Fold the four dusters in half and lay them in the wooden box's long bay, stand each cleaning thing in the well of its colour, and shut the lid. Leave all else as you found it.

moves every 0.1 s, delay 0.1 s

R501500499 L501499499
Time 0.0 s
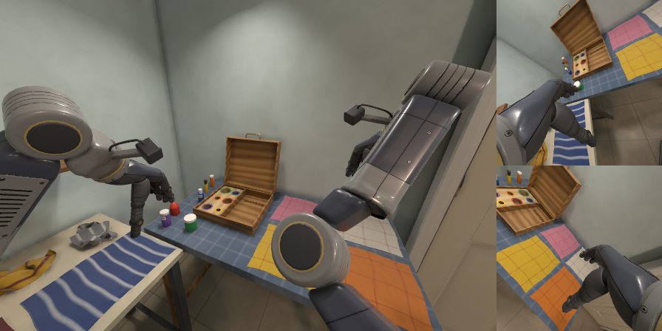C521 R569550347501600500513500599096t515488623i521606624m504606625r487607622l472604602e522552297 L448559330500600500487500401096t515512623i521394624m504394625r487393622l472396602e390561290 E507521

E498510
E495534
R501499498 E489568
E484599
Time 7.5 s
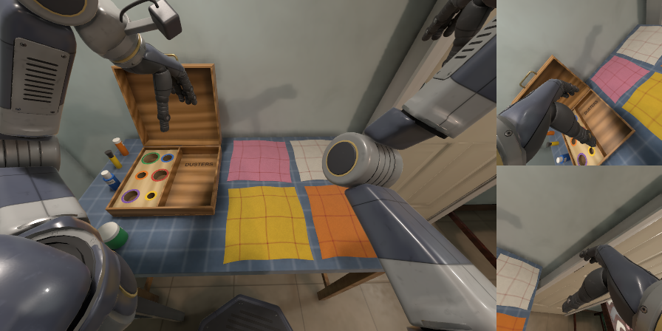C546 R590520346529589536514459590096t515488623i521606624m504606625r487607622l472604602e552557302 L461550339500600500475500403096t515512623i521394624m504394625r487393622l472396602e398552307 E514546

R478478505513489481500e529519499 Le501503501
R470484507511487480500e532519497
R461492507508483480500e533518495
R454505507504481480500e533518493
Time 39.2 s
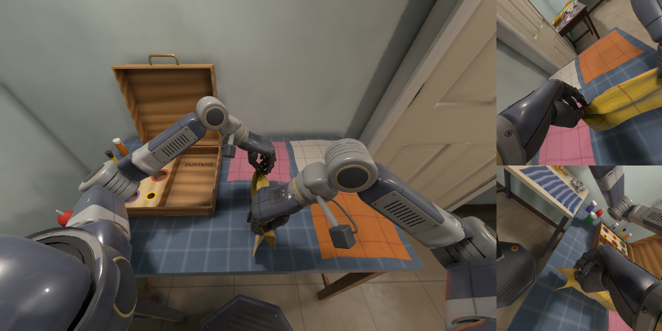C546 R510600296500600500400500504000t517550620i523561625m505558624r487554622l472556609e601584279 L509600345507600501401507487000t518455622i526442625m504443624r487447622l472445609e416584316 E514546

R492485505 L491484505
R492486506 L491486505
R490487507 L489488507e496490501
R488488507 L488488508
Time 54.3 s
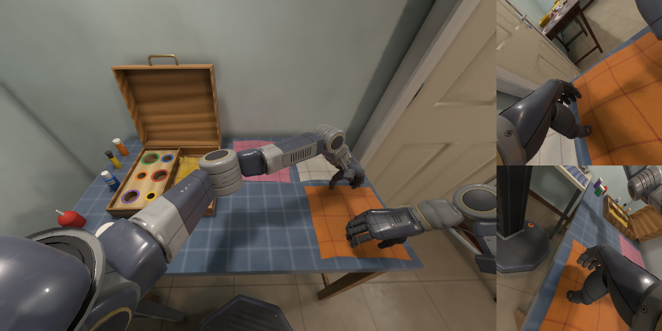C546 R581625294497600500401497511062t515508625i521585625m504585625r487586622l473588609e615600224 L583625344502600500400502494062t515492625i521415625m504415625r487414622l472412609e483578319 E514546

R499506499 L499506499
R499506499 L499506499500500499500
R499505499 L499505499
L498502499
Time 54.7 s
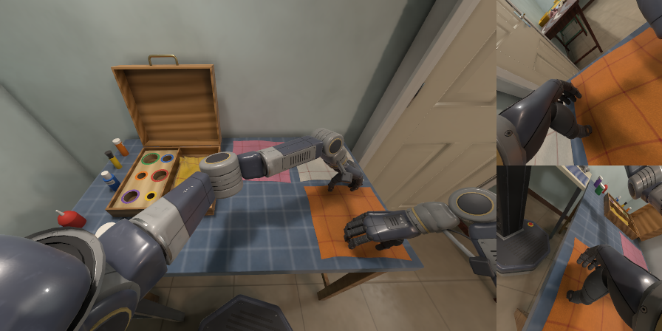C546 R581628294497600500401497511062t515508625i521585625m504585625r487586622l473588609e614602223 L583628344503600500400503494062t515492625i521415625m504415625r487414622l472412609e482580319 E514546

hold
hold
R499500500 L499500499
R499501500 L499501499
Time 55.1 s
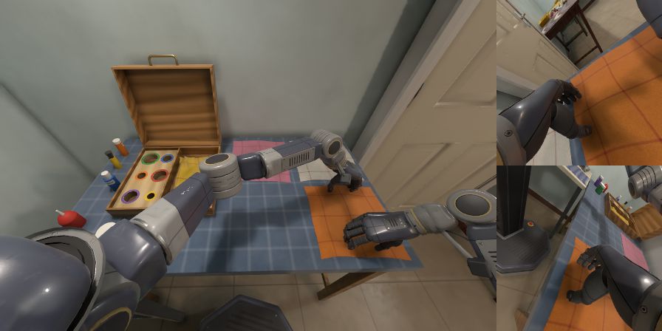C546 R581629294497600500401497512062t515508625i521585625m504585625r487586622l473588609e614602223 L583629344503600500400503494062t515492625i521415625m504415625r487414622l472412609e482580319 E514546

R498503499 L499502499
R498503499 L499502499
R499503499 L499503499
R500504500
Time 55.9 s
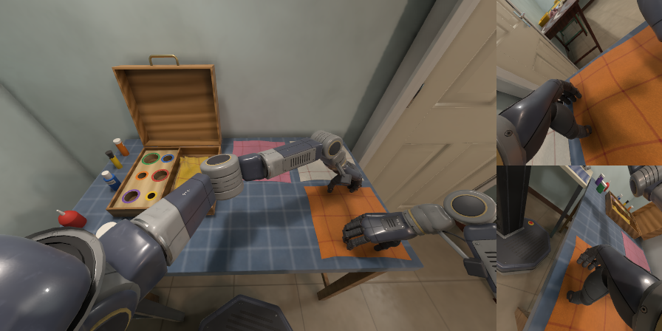C546 R581630295498600500401498512062t514508624i521585625m504585625r487586622l473588609e614602223 L584629344503600500400503494062t514492625i521415625m504415625r487414622l472412609e483581319 E514546

Rt501515499i499492500m500496500 Lt501498500i500502500r500502500l500502500
R499503499500500501500t501505500i500498500m500499500 Lt501492500i500504500m500502500r500505500l500504500
Rt501512500i500496500m500497500r500497500l500498500 L499503499t501485499i499507500m500504500r500504500l500503500
Rt501515499i500495499m500496499r500497500l500497500 Lt501483499i499508500
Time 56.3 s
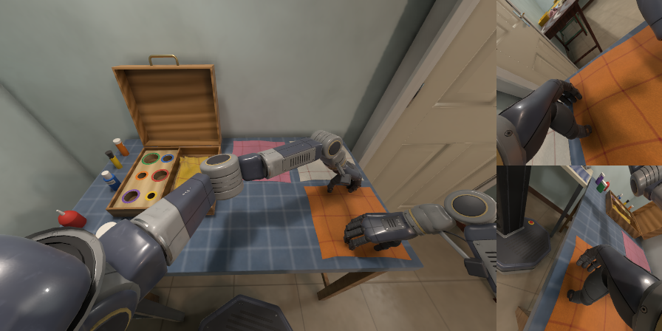C546 R582630294499600500401499512057t514510624i521581625m504583625r487580622l473581609e614602223 L583630344502600500400502494056t514491624i521420625m504418625r488421622l472419610e483581319 E514546

Rm500496500 Lt502481498i500507499m500505499r500503500l500503499
Rt502518499i500495500m500496500r500498500 Lt502482498i500506499m500506499r500505500l500504500
R498502500t502519498i500495500m500497500r500497500l500498500 Lt501488499r500506500l500505500
Rt502523497i500494500m500496500l500497500 Lt500504501i500494501m500499501r500497500l500497500
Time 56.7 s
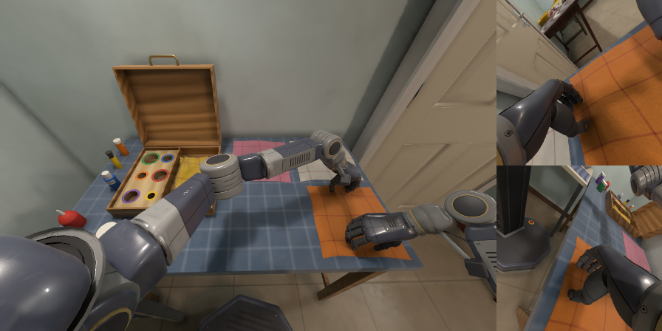C546 R582630294499600500401499512049t514512624i521575625m504578625r487577622l473579609e614602223 L583630345502600500400502494039t515480624i521428624m504424624r488425622l472423609e483581319 E514546

R497503500t502518498m500496500r500496500l500496500 Lt500506501r500495500
R499499500500500500500i500497500m500496500r500495500l500495500 L499500500500500500500
Ri500497500m500496500r500494500l500495500 Lt500506500
Rt500507499i500496500m500495500r500494500l500495500
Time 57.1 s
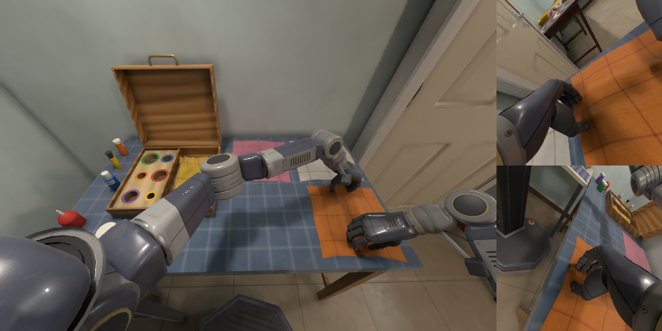C546 R582630294499600500401499512025t516531623i521569625m504573625r487571622l473573609e614602223 L583629344502600500400502494047t515483625i521422625m504422625r488421622l472419609e483580319 E514546

Rt500505499i500495499m500495499r500495500l500495500 Lt500505500
Rt500505499i500495499m500496499r500496500l500496500
R500500499t500502500m500497500r500497500l500496500
Rt500499501i500499501r500497500
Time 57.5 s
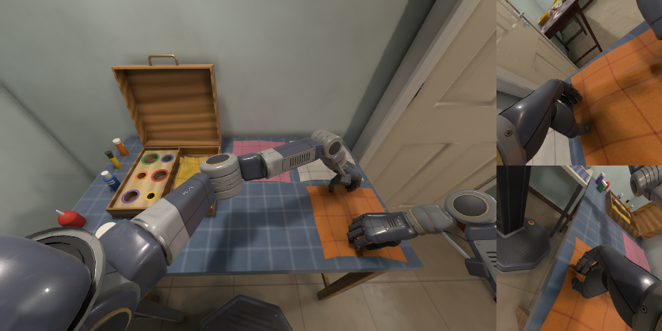C546 R582630294499600500401499512016t516535622i521564624m504568624r487566622l473568609e614602223 L583629344502600500400502494049t515486624i521421625m504422626r488421622l472419609e483580319 E514546

Rt499497502i500501501l500497500 Lt500502500
Rt499496501r500497500 L498500499
Rm500499500r500497500l500497500
Ri500499500 Lt500501500i500501500r500501500
Rt500498500i500500501r500499500l500499500 Lt500499500
R499502499t500496501i500502501m500501501r500503500l500504500 L499501499
R499503499t500494501i500504500m500503501r500507500l500508500 L499502499m500501500
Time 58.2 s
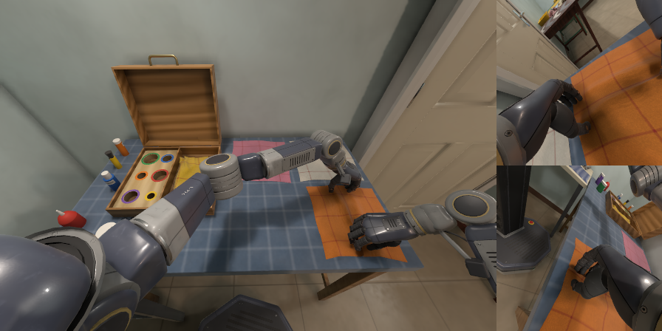C546 R582630294499600500401499512019t515531623i521564625m504566625r487562622l472563609e614602223 L583629344502600500400502494048t515485624i521422625m504422626r488422622l472419609e483581319 E514546

R499504500t500494501i500505500r500507500
R500505500t500493501i500506500
Rt500495502i500503501m500500501r500499500l500499500 Lt501498500i500502500m500503500r500502500l500502500
R500504500m500501501l500499500 L499503500t501497500m500501500r500506500l500507500
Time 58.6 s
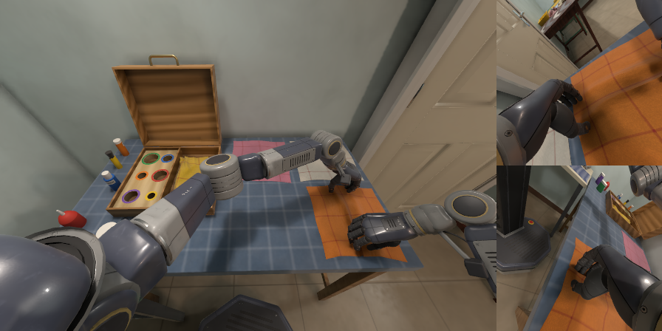C546 R582630295499600501401499512021t515530623i521566625m504567625r487569622l472571609e614603223 L583630344502600500400502494048t515485624i521422625m504422626r488422622l472419609e483581319 E514546

R500503500500500501500t500501500i500499500m499500500r500494500l500494500 L499503500500500499500t502481497i500510499m500505499
R500504500500500502500t501512497i500493499m500496499r500494500l500494500 L499503499500500498500t503466491i500517496m501510497r500504500
R500504500500500502500t502522492i500488497m500493498 Lt504459487i500520495m501512497r500503500l500502500
R499504500500500502500t504533485i500483494m501490496 L500501499500500497500t503468487i499516495m500512497r500506500l500505500
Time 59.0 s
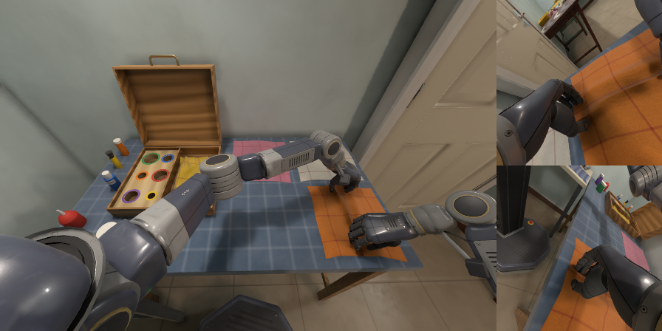C546 R582630295498600501401498512016t515533623i521562624m504565625r487563622l472565609e614603223 L583630344503600500400503494016t516463620i521436623m504429624r488428622l472426609e482582319 E514546

R497503499500499503500t504530485i499485494m500491497r500498500l500498500 L499500500t501485493i499511497m500511498r500508500l500508500
Rt503520490r500497500l500497500 L498500500500500498500t501488495i499513496m500509499r500508500l501508500
R499502499500500502500i499485495m500495499 L499501500500500498500t502487495i500515496m500506500r500506500l501507500
R500503499t503517491i500483494m500495499r500497500l500497500 Lt502486494i500516495m500505500r500505500l500505500
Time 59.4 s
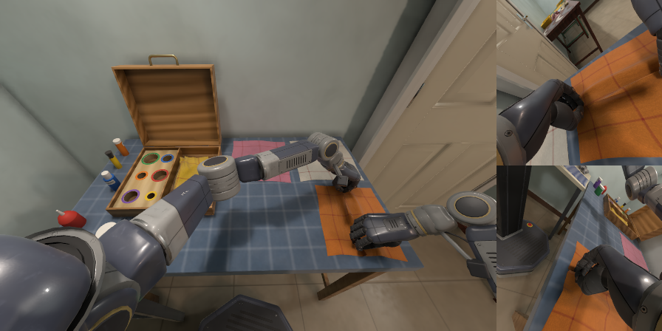C546 R582630294495600501401494511000t516550618i520560624m504557623r487560622l472562609e613604223 L583630344506600500400506494000t517451617i520439623m504441622r488437622l472434609e481583319 E514546

R500504500500500502500t503518490i500482493m501494498r500497500l500497500 L499502500500500499500t502485493i500517494m500506499r500505500l500505500
Rt503518490i499481493m500493498r500497500l500497500 L499503499t502483491i499519493m500507498r500505500l500504500
Rt503518490r500497500 Ll500504500
R500504499l500498500 Lt502482491i499520493m501507498r500503500
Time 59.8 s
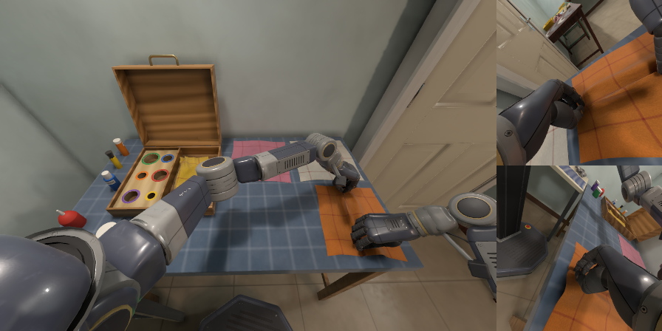C546 R582630295492600501401492511000t516551618i520560624m504556623r487556622l472558609e613604223 L583630345508600500401508493000t517451618i521440624m504443623r488443622l472440609e480583319 E514546

R500504499t504519489i500480492m501493497r500498499l500498500 L499503499501500500500t502481490l500503500
Ri500479492 Lt502480489i499521492m501507497r500502500
Rm501492497r500498500 Li497520492m500509497r500503500l500503500
Rt504518490l500499500 Lt502479488
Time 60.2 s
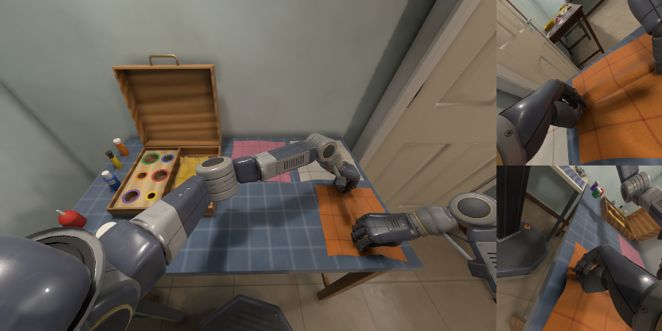C546 R582630295491600502401491512000t516553617i522559625m504556624r487554621l472556609e613604223 L583630344509600501401509493000t517451619i524442625m505444624r488445622l472443609e480584319 E514546

Ri498479491l500498500 L499503499i496520492l500502500
Rt504519489m500491496r501499500 L498502501t504478487i499521491m501509496r500502500
R500504498t504519489 Ll500502500
Rr500498500 Lt504478487m501510495
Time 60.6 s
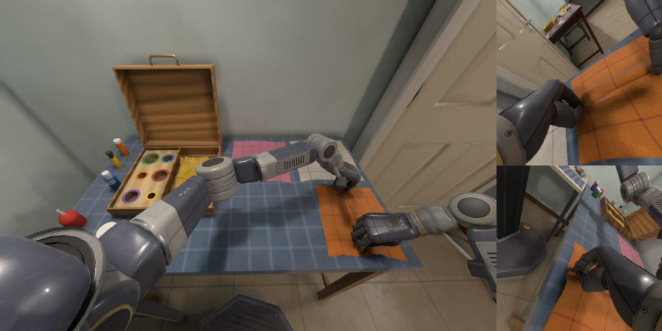C546 R582630295491600502401491512000t515554618i525556625m503556625r487553622l472554609e613604223 L583630344508600501401508494000t517448618i523444625m504446624r488448622l472446609e480583319 E514546

Rm501490496l501499500 Lt502480488r500502500
Rt505519488 Li492518492m500507497
Rm502489495
Rr500499499l500499500 Li494520491l501501500
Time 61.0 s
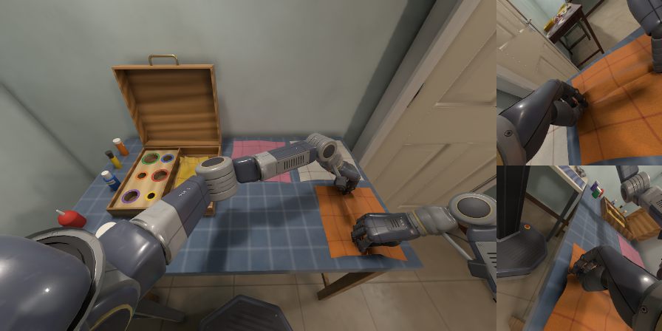C546 R582630295491600502401491512000t514554618i526554624m503556625r487552622l473553609e613604223 L583630344508600501401508494000t515445617i522446625m504449623r488450622l472447609e480584319 E514546

Lt505482489i500519491m501506497
Lt506481489i500520491m501506497r500501499l500501500
R500500500500500500500 L500500500500500500500i500520491l500501500
Lr500501500
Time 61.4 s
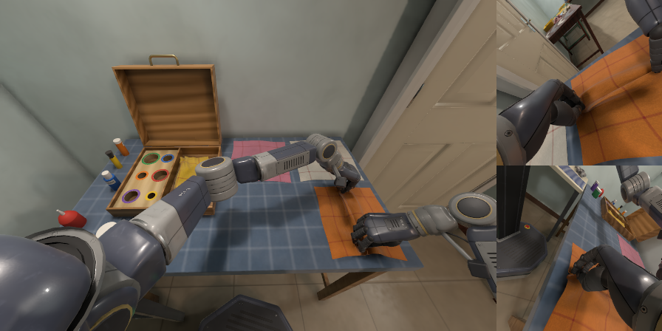C546 R582630295491600502401491512000t515554618i526553624m504557625r487551621l473552609e613604223 L583630344508600501401508494000t514445617i522446625m504449623r488451622l472449609e480584319 E514546

Ri494484493 Lt505482489m501507496l500501500
hold
Ri495484492
Ri498483492r500499500
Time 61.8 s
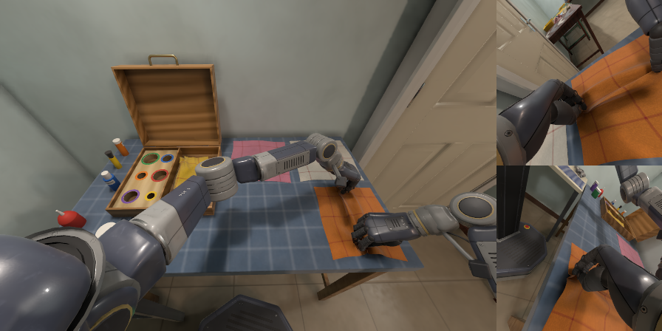C546 R582630295491600502401491512000t514554618i522553625m504556625r487551621l473552609e613604222 L583630344508600501401508494000t515443617i523448624m504449624r488451622l472450609e479584319 E514546

Rt505520488
Rm500488495
Ri502481491
hold
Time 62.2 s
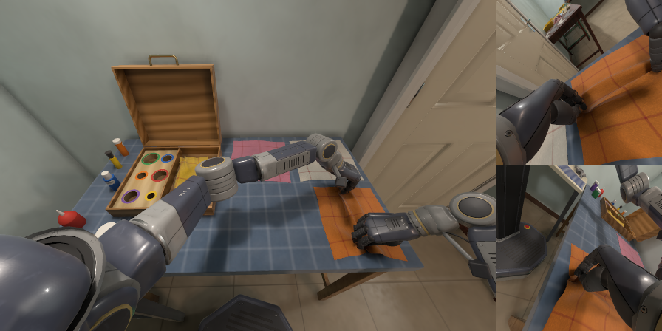C546 R582630295491600502401491512000t509553618i517553624m504556625r487550621l473552609e613604222 L583630344508600501401508494000t515443617i523448624m504449624r488451622l472450609e479584319 E514546

hold
Ri501487494l500499500
Ri501488494
R498500499 L499499499
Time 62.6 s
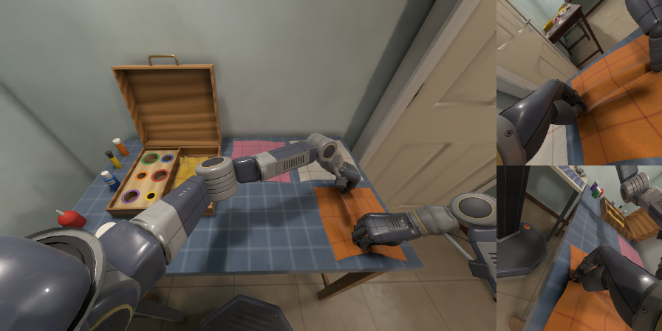C546 R582630295491600502401491512000t511553619i520546622m503557626r487550621l472552609e613604222 L583630344508600501401508494000t515443617i523448624m504449624r488451622l472450609e479584319 E514546

R498497499t508522487 L499496499
R498494499t508521487 L499493499
R499491500m502486493 L499490500
R499489500t508521487r500499500 L498489500
